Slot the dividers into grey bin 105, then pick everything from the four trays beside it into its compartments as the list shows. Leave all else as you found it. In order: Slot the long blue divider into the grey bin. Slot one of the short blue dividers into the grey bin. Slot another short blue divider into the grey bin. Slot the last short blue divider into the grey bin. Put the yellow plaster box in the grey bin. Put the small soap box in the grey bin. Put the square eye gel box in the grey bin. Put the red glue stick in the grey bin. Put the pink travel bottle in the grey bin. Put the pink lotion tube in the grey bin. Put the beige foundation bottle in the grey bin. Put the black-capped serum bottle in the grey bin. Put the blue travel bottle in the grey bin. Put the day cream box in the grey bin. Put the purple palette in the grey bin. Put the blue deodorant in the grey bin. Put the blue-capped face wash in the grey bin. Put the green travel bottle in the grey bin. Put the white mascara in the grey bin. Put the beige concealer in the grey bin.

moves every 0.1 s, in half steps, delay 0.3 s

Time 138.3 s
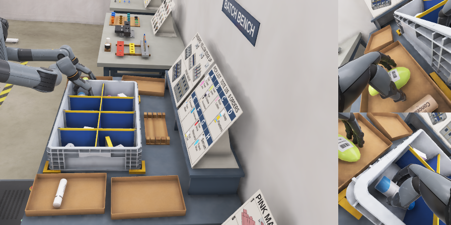C532 R404736646483598496596517522037t517520624i526574625m506574625r485573621e388662552 L397739692502598483402499482078t517501624i528406625m506406625r483406621e285690675

hold
Rt501510498i500495499m500497499r500499500 Lt500496500i500505500m500505500r501506500
R500500500t500501500i500500501m500500501r500500501 Lt500490500i499511500m500510500r501512500
R500498500t500499500i500501500m500501500r500501500 Lt500489500i499511500m500511500r501513500
R498494500t500499500i500501500m500502500r500502500 Lt500490500i499510500m500511500r500505500
R498472500t500498500i500502500m500502500r500502499e512468501 Lt500492500i500505500m500505500r500505500
R500444498t500498500i500503500m500503500r500503500e520448500 L500496500t500498500i500503500m500504500
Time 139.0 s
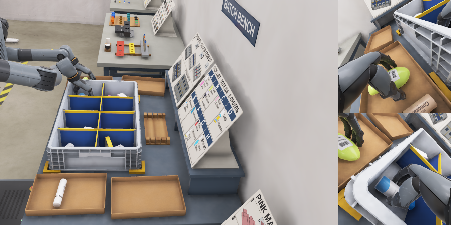C532 R404737646483599497596517522040t517519624i526575625m506575625r485574621e388662553 L397739692502598483402499482064t517494624i527414625m506413625r484415621e285690675

R503410497t500493500i501507500m500507500r499507500e524442491 L500484500t501492499i500505499m500503499r501506500
R502386490i500505500m500505500e525448479 L500468500t501481497i499511498m500506498r500502500
R512388462498500500500e531450453 L500448500t502473495i499514498m500508498r500503500
R522408429m500501500r500502500e534460428 L500430498t501477497i499511499m500506499
R530444398496502499500e531482404 L504418491t501479497i499512499m500508499
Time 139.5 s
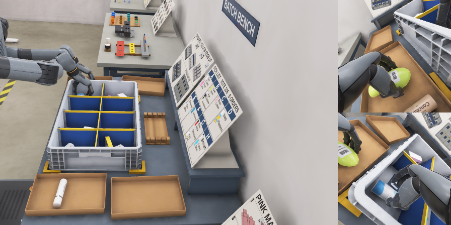C532 R404726646483599497596517522048t517515624i526579625m506579625r485578621e391653552 L397738692502598483402499482052t517489624i527421625m506420625r485421621e285690675

R537478379497504497500 L510412484t501483498i499511499m500507499
R540496372 L520414472500498500500t501486498i499509499r500502500
R540502372497502497500 L528426455500496500500t501488499i500507499m500505499
R540502372e493486380 L538444439500494500500t501489499i500506499
R538504371496502499500e483480380 L544462430500492500500t501490499m500504499r500501500
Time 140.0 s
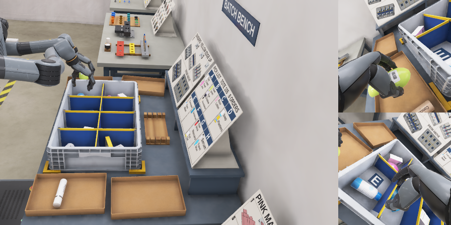C532 R410706626485599496597515520055t517511624i527582625m506583625r484583621e399645531 L398720691503598483402499482050t517488624i526421625m506421625r485421621e285686680

R538502371497502497500e473482388 L548480422500492500500i500505500
R538502371497504497500e463482390 L550492421500492500500
R538500373497504497500e454480394 L550498419500492500500
R538502373497502497500e447474403 L550500419500492500500
R538502373497502497500 L550500419500492500500
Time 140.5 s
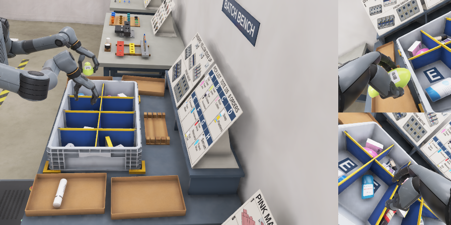C532 R420706592487599495597513519055t517511624i527582625m506583625r484583621e396642498 L408707674504598483403500476051t517489623i526422625m506421625r485422621e297687683

R534500372497502497500 L550500421498492500500
R528500373497504497500 L548498418498494500500
R522502370497504497500 L548498418500494500500
R512502370497504497500e419464441 L550500419500492498500
R504502370495504495500e413462446 L550500419500492498500
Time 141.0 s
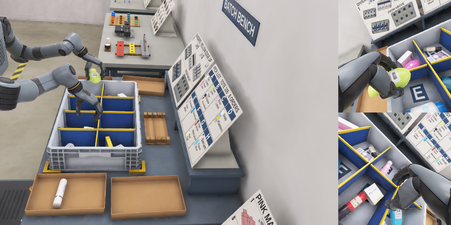C532 R431706554490599492598511516055t517511624i527582625m506583625r484583621e376634468 L423707651505598483405499468051t517489623i526421625m506421625r485422621e320693679

R494502370495504495500e408460453 L548500420500492500500
R483504371495506495500e408460464 L548498420500492500500
R470504373495506495500 L548500418500492500500
R462506375493506492500 L548500420500492500500
R455518380493506492500 L545502426498492498500
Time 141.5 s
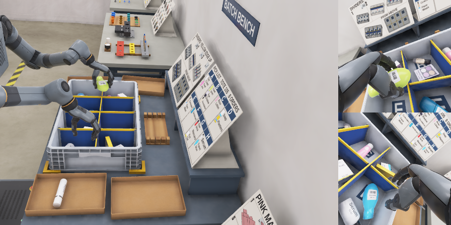C532 R432707518494599489599507512055t517511624i527582625m506583625r484583621e352624454 L436707629506599484408499461051t517489623i526421625m506421625r485422621e341695668

R450534389495506495500 L541506433498494498500
R460564410497506497500 L531514451500496500500
R471590434497504497500 L519518469
R483590464 L509514486500498500500
R491570484
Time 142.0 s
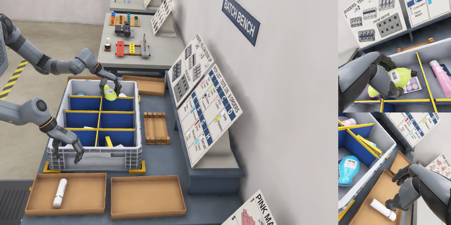C532 R422711489499599484600502507055t517511624i527582625m506583625r484583621e333616452 L448708611507598484411499455051t517489623i526421625m506421625r485422621e354694656

R497538497
hold
L500498502
hold
hold
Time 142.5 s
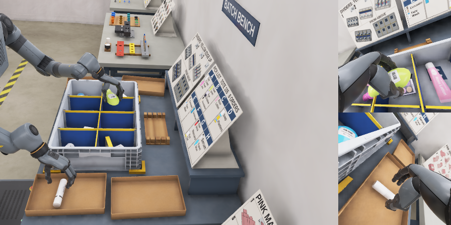C532 R417730479500599483600501505055t517511624i527582625m506583625r484583621e337621451 L450710607507599485411499454051t517489623i526421625m506421625r485422621e356694653

hold
hold
L500500500
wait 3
R500516500t500505500i500495500m500495500r500495500 L500524500
R502532500 L500550500
R502538498t500503500i500499500m500499500 L500578500
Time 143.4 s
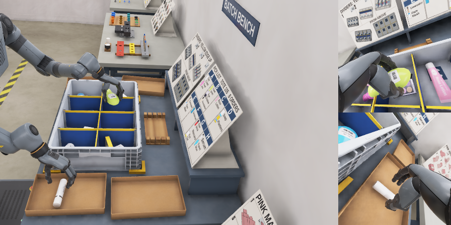C532 R418730479500598483600501505055t517511624i527582625m506583625r484583621e337621451 L450710607507599485411499454051t517489623i526421625m506421625r485422621e356694653

R500534500t500511499i500495499m500497499 L500588500500500498500
R498528500t500501500i500498500m500499500 L500586502
R498522500t500505499i500495499m500497499 L500568500
R500512502t500496500i500502500m500500501 L498548500
L498530500e495502503
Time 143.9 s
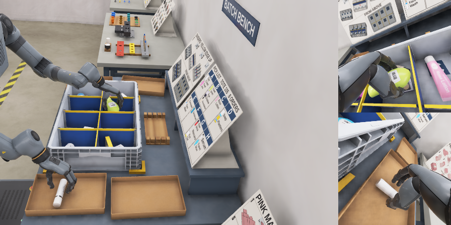C532 R418738479500598483600501505041t517520623i526576625m506578624r485578621e341627451 L451727607508599485411500454051t517489623i526421625m506421625r485422621e351698652

Rm500501500 L500516500
hold
hold
Ri500501500
Rt500503500i500498500m500498500r500497500 Lt500492500i500504500m500503500
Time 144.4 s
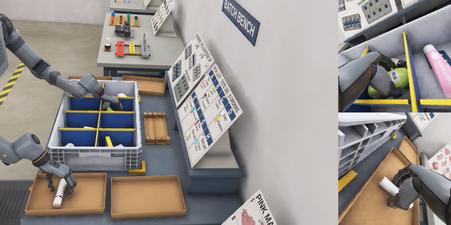C532 R418740479500598483600501505044t517517623i526577625m506577625r485578621e342628451 L450737607508599485411500454051t517489623i526421625m506421625r485422621e349699652

Rt500509500i499492500m500492500r501492500 Lt500497500i500501500m500501500
Rt500512500i499488500m500488500r501488500 L500496502t500501500i500499500m500499500r500499500
Rt500511500i499488500m500488500r501488500 Lt500501500m500499500r500498500
Rt500501500i500498500m500499500r500495500 L500492500t500502500i500498500m500498500r500497500
Rt501510497i500495498m500499499r500497500 L498474500t500502500i500497500m500497500r500497500
R500496500t502522493i499490496m500496498r500497499 L498450500t500505500i501493500m500494500r499493500
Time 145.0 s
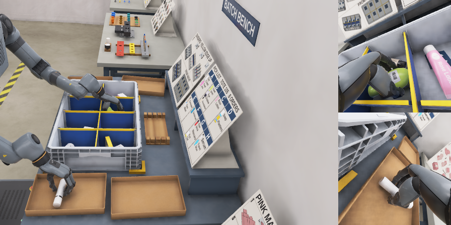C532 R418740479500598483600501505023t517527623i525567625m506567625r486566621e342628451 L451736607508599485411500454054t517491623i527420625m506420625r485421621e349699652

R500478500t503527490i499485495m500493497r500496499 L500420502t500508500i501490500m500490500r499490500
R500452500r500495499 L494398507t500505500
R502420500t503526491i499483495m500491497 L478396528502502502500e509484524
R503396505500502500500 L456414552501504504500e489488543
R511384517500504500500r500495498 L439448575503504505500e459498557
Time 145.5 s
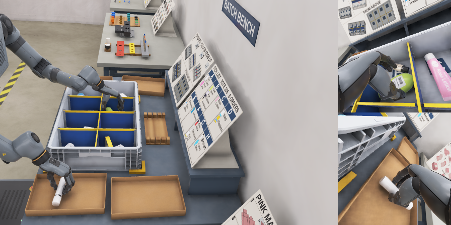C532 R418735479500598483600501505020t517530622i525566624m506567624r486565621e339625451 L450720607508598485411500454072t517498624i528410625m506410625r484410621e352697653

R521388533500506500500t502525491i499485495m500493498 L425482590503506505500
R541414556502512500500t502523492i499486496 L422498596503506507500
R559446578502516500500t502522493i499487496m500494498r500497499 L422502596505506507500
R563476598504518501500t502521493 L424506594505506507500
R554492608504520499500t502520494e606550513 L424506594505506507500
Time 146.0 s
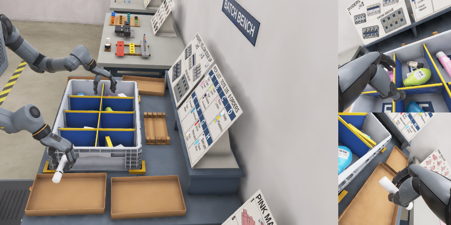C532 R423708486500599484600500499020t517529623i525566624m506566624r486564621e332615452 L434708627504599486409498458073t516498624i528409625m506408625r483409621e339696667

R534498616504520499500t501519494i499488496e611546528 L422504596505506507500
R514498622502520498500m500495498 L420504597505506505500
R494500623502518498500i499489497 L420502595505506505500
R478500622502518498500 L420502593505506505500
R462500617504516499500e580538554 L420504593505506507500
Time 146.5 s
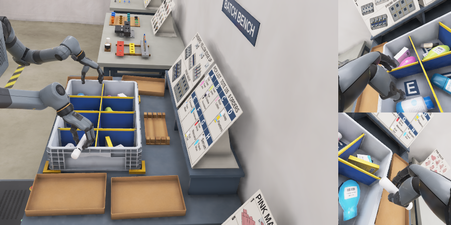C532 R434705515497599488598501481020t517528623i525565624m506566624r486564621e358627456 L413709652499599490407495463073t516498624i528409625m506408625r483409621e312693680

R453500615504514499500e579534562 L422508594505506507500
R445500611502514498500e575538571 L425520592505506505500
R442500608502512498500e570540581 L428538585505504505500
R442502606502512500500e565540588 L442566567505504505500
R445504601502512500500e557538594 L459586548
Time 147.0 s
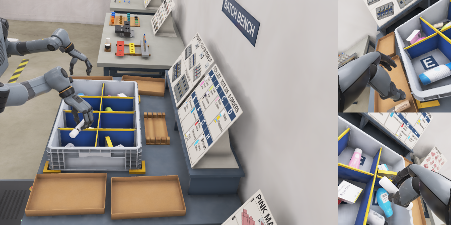C532 R426705544497600492595500468021t517529623i525566625m506566624r486564621e376636468 L394710675494600494406492468073t516498624i528409625m506408625r483409621e290687682

R456512579502508500500 L478582528
R470518553502506500500 L491562512502500500500
R484514525 L498534500
hold
hold
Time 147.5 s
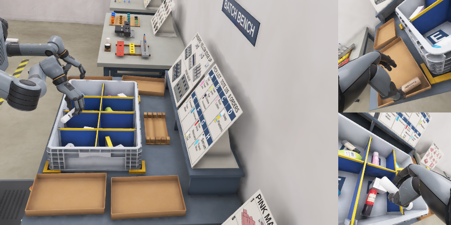C532 R412707569497600494591500459021t517529623i525566625m506566624r486564621e392646490 L382728689491600496405490470073t516498624i528409625m506408625r483409621e274683675

hold
R498506498511500494500 Lt500497500i500501500m500502500r500502500
R497514493523500489500 Lt500491500i499507500m500508500r501508500
R494522489536500483500 Lt500488500i499511500m500512500r501511500
R492532488543498481500 L498500498t500488500i499510500m500512500r501511500
